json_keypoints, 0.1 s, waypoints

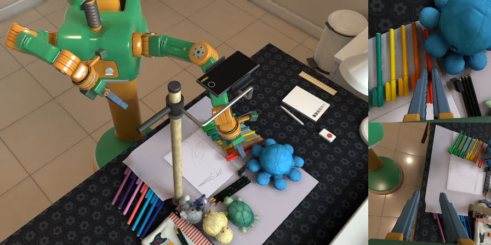R 311 103 955, -16 44 -88, 64 72 24, 38. L 371 496 775, -2 35 -94, 89 44 14, 8. Camera 1017 323 1810, -60 -2 -80, -2 100 0
{"right": {"points": [330.3, 50.2, 1060.9, 292.6, 82.1, 947.8, 329.7, 123.9, 961.9]}, "left": {"points": [374.5, 454.0, 887.0, 383.8, 502.0, 776.6, 359.2, 489.9, 772.7]}}

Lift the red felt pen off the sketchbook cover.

{"right": {"points": [333.3, 50.6, 1055.8, 294.3, 88.4, 945.0, 334.2, 127.5, 959.3]}, "left": {"points": [378.1, 437.4, 901.7, 384.0, 483.7, 790.7, 366.1, 474.8, 787.8]}}
